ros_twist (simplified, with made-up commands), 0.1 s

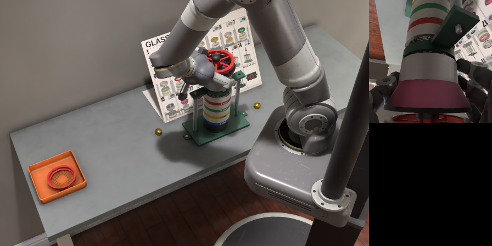R 392 -169 243, -19 -73 -65, 97 -25 0, 84, tips 0 -58 175, 30 48 178, 0 50 178, -30 51 178. Base. Camera -72 879 1235, 33 -60 -73, -88 -47 -2

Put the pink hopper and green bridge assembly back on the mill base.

twist: {linear: {x: 0.000, y: 0.000, z: 0.000}, angular: {x: 0.00, y: 0.00, z: 0.00}}
gripper: {position: 0.069}
thumb: {thumb_x: 0.000, thumb_y: 0.000, thumb_z: 0.000}
index: {index_x: 0.000, index_y: 0.000, index_z: 0.000}
middle: {middle_x: 0.000, middle_y: 0.000, middle_z: 0.000}
ring: {ring_x: 0.000, ring_y: 0.000, ring_z: 0.000}
cmd_vel: {linear: {x: 0.000, y: 0.000}, angular: {z: 0.00}}
